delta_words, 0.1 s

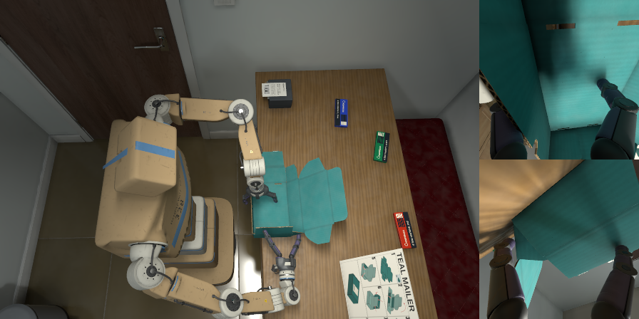R 141 1428 285, -2 6 100, -81 -59 2, 126, tips 0 -80 143, 0 96 134. L 48 1494 439, 10 99 -14, 100 -10 2, 112, tips 0 70 144, 0 -59 147. Base. Camera 1501, -2 92 39, 100 3 0

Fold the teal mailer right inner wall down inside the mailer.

R left 2 up 2 away 6 tipaway 0t500501500i500493503 L left 3 down 7 away 1 tipleft 3 close 15t500488503i500501500 B500500500
